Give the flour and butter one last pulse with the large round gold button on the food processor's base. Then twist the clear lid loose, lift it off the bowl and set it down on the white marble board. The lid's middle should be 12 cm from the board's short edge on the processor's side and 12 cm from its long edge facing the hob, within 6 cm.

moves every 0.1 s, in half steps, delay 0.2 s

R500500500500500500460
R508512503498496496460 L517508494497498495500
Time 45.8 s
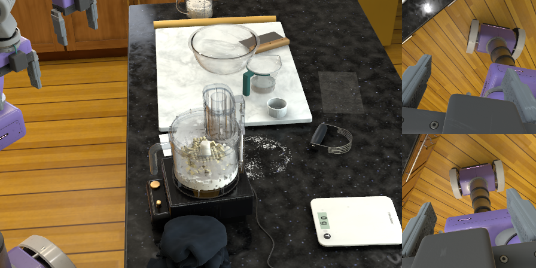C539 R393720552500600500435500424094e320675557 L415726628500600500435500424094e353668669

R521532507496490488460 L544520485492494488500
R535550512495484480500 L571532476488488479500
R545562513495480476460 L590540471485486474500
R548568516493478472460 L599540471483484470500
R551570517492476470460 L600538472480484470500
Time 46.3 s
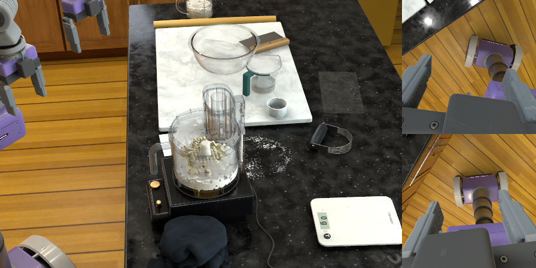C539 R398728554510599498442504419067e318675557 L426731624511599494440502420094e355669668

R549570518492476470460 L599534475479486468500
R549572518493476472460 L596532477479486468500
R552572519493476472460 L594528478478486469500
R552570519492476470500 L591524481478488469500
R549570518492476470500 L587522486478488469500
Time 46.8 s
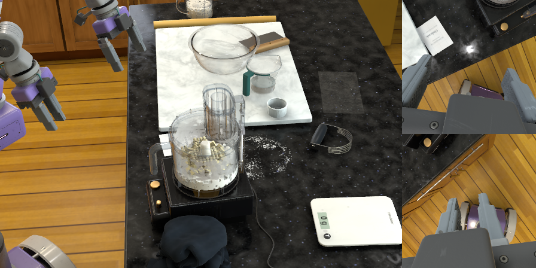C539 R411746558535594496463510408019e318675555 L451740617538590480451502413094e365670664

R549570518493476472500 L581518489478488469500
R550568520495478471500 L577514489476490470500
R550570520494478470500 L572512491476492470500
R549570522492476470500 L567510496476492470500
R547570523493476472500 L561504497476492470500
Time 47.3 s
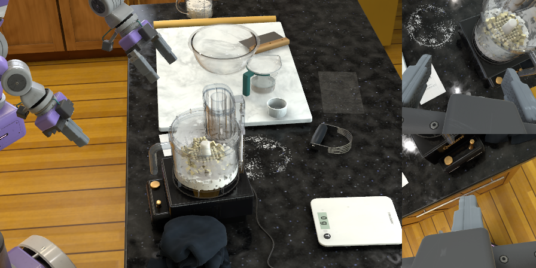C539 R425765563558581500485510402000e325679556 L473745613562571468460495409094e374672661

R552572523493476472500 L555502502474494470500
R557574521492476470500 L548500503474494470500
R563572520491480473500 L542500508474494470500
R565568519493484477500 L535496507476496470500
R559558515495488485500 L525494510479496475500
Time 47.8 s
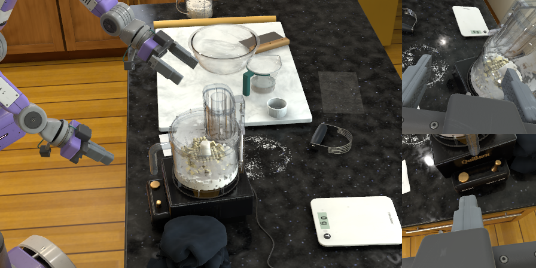C539 R439784569576564510509504401000e343689570 L488746613580544460463484408094e383677660

R547542510498494492500 L515494508484498481500
R530522505 L507496505489498487500
R512510501499500498500
hold
hold
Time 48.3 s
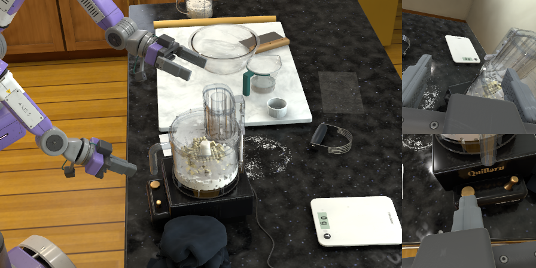C539 R451796572581558514516500401000e356704575 L493746615587523457462477411094e390681661

R503502501 L501500502
R519510506
R538520513e519536506
R552530514e525550505
R555536515e527558500
R541536511e521552501
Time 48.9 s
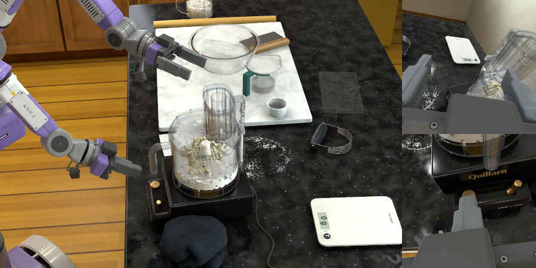C539 R455798574581557514517500401000e358709576 L493745615587523457462477410094e390682661

R521538507
R508532503
R503524501
R500514500
R498512501 L501500497500502500500
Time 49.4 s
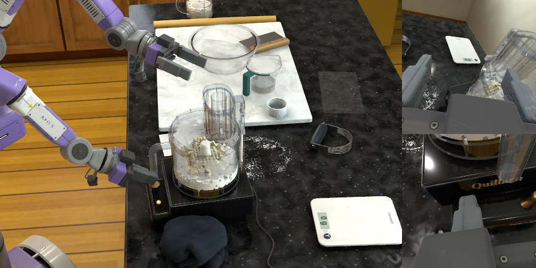C539 R463807576581557514517500401000e363721576 L493745615587523457462477410094e390682661

L503500492501510497500
R499508498 L506500486501518493500
L507500479500524491500
L510498475502530490500
L509498473504532489500
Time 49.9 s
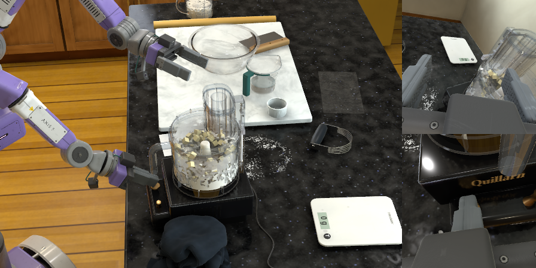C539 R464809576581557514517500401000e364723577 L493745614585521451455478413094e391683661

R498504501 L507498474501532488500
R497484499 L506498472501534488500
R491462496499500503540 L506498472503534487500
R470454484501500502540 L505498473504534489500
R449452474500500500540 L504498476502532490500
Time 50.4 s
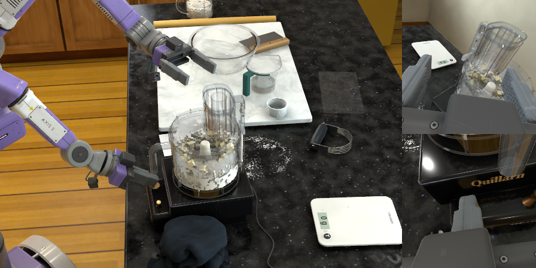C539 R463807576581557513516500401000e363721577 L496745607569514429431485429094e398690663

R449446465500500500540 L504498476501532488500
R463434462500500500540e464436473 L505500475503534487500
R485430465500500500538e465446466 L511502468504532489500
R502432472e471460461 L512502461502526490500
R510444479e478474464 L513504458501516493500
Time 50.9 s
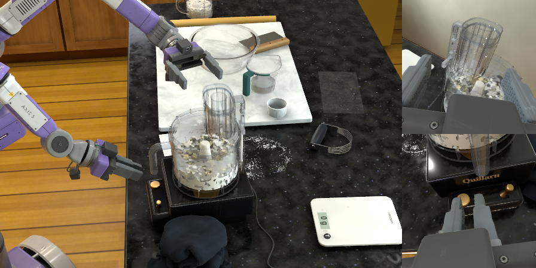C539 R453793569581557513516500401023e356705572 L497744600546510412412495454094e407699662

R509460487e484486472 L512504461501508497500
R504480494e492494484 L507502474
R501492497e496498493
hold
hold
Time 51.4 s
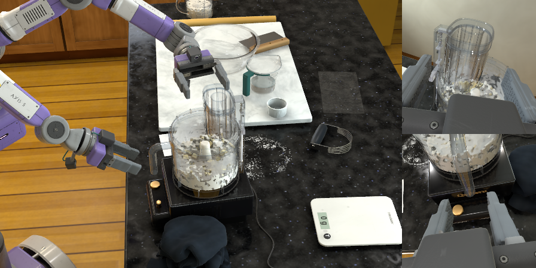C539 R454781564581557513516500401047e350699565 L500745591533509406406500467094e413708657

hold
hold
hold
hold
hold
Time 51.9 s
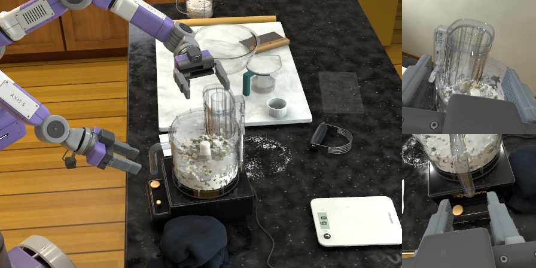C539 R454781564581557513516500401047e350699565 L500745590534509406406500466094e413708657

hold
hold
R520504504 L509500478
R538508508 L518500455
R549512509 L523502444
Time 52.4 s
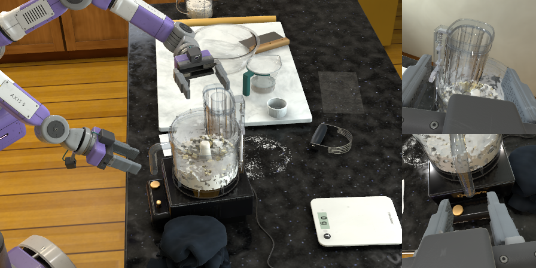C539 R454781564581557513516500401047e350699565 L500745591534509406406500466094e413708657

R551510508e522546471 L523502448
R541506506e517544467 L517500458
R530504503e512534479 L512498465
R516502501e507520492 L507498479
hold
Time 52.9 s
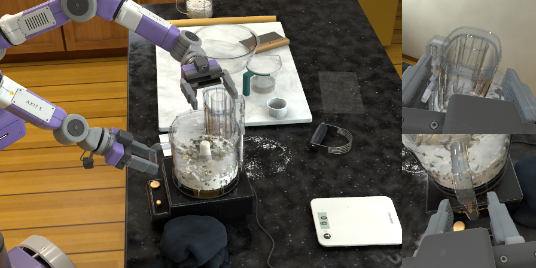C539 R466783567581557513516500401047e355709559 L505745578533509406406500466094e417713650

hold
R500500500500498500460 L500500500500500500460
R502500499500498500460 L500500500500500500460
R502500499500500500460 L500500500500500500460
L498500501499502498460
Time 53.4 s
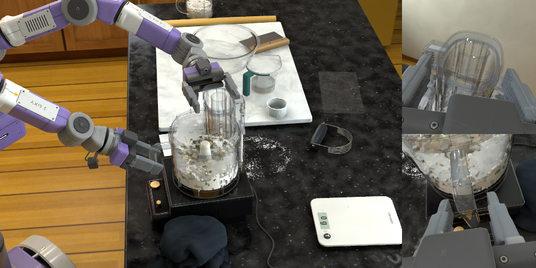C539 R468783567581557514517500401047e356711558 L506745575534509406406500466094e417715648

L499500498500502500460
R500500500500500500464 L501500497500502500490
R500500500 L501500497500500500490
L501500497500500500490
hold
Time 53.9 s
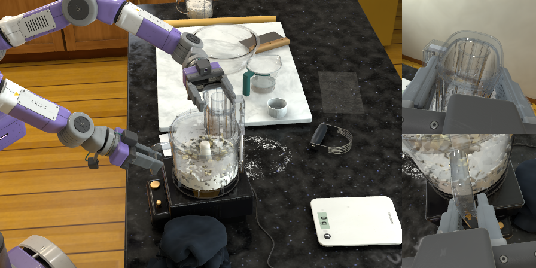C539 R468783567581557513517500401023e356711558 L506745576534509406406500466073e417715648

hold
hold
hold
hold
hold
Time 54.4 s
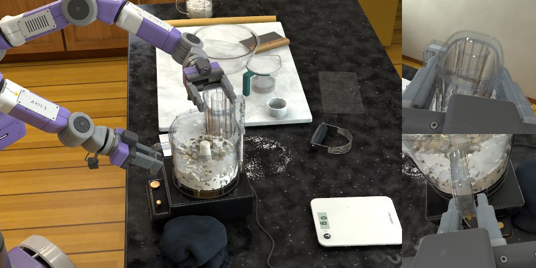C539 R468783567581557513517500401023e356711558 L506745576534509406406500466073e417715648

hold
hold
hold
hold
hold
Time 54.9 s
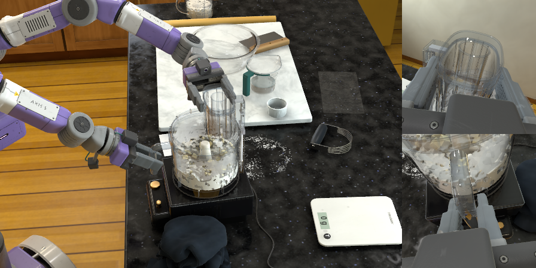C539 R468783567581557513517500401023e356711558 L506745576534509406406500466073e417715648

hold
hold
hold
hold
hold
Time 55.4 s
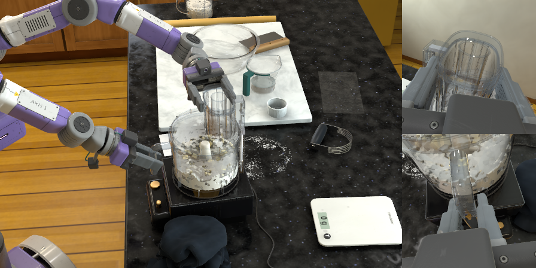C539 R468783567581557513517500401023e356711558 L506745576534509406406500466073e417715648

hold
hold
hold
hold
hold
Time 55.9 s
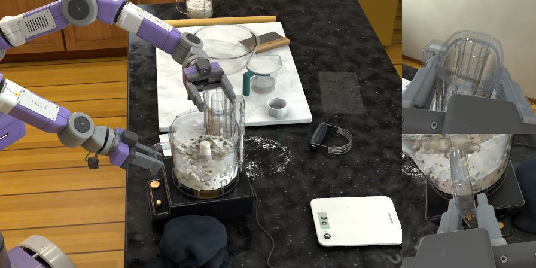C539 R468783567581557513517500401023e356711558 L506745576534509406406500466073e417715648

hold
hold
hold
hold
hold
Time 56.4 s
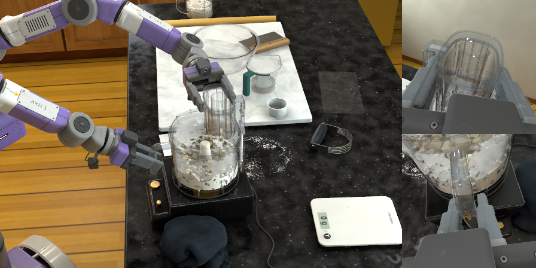C539 R468783567581557513517500401023e356711558 L506745576534509406406500466073e417715648

hold
hold
hold
hold
hold
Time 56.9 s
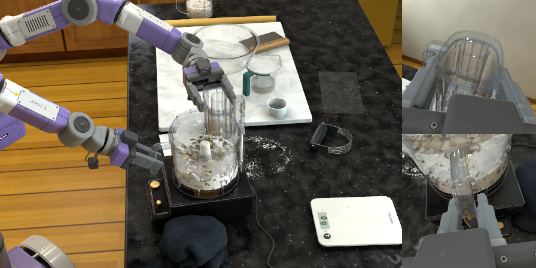C539 R468783567581557513517500401023e356711558 L506745576534509406406500466073e417715648

hold
hold
hold
hold
hold
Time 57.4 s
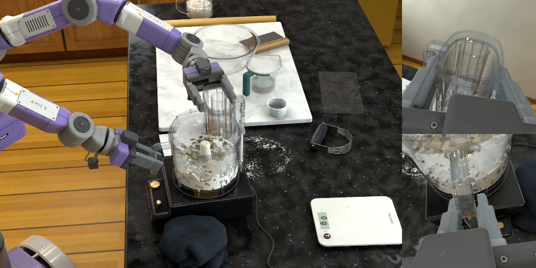C539 R468783567581557513517500401023e356711558 L506745576534509406406500466073e417715648

hold
hold
hold
hold
hold
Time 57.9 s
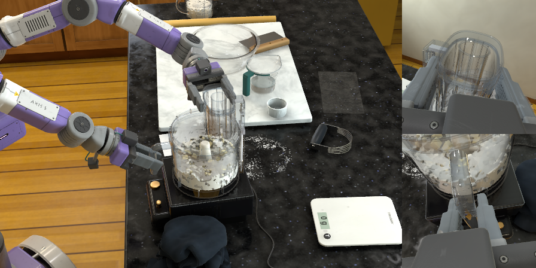C539 R468783567581557513517500401023e356711558 L506745576534509406406500466073e417715648

hold
hold
hold
hold
hold
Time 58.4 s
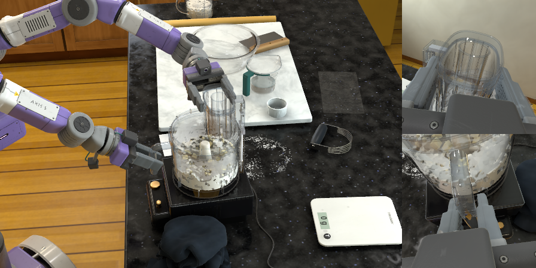C539 R468783567581557513517500401023e356711558 L506745576534509406406500466073e417715648

hold
hold
hold
hold
hold
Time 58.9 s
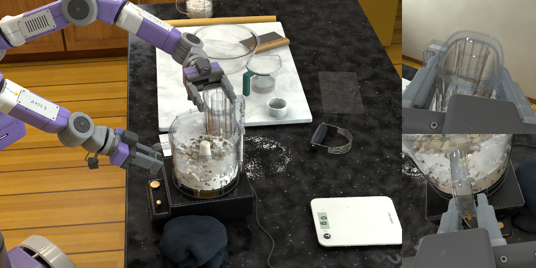C539 R468783567581557513517500401023e356711558 L506745576534509406406500466073e417715648

hold
hold
hold
hold
hold
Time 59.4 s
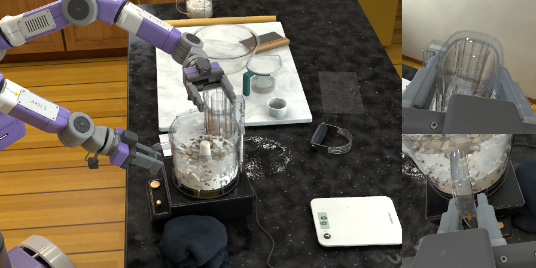C539 R468783567581557513517500401023e356711558 L506745576533509406406500466073e417715648

hold
hold
hold
hold
hold
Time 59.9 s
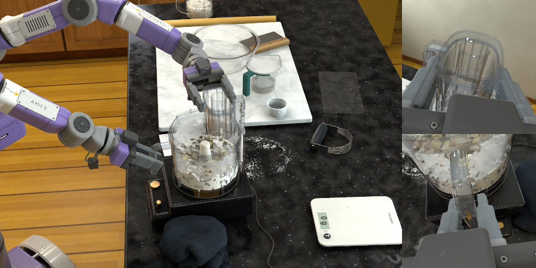C539 R468783567581557513517500401023e356711558 L506745576533509406406500466073e417715648

hold
hold
hold
hold
hold
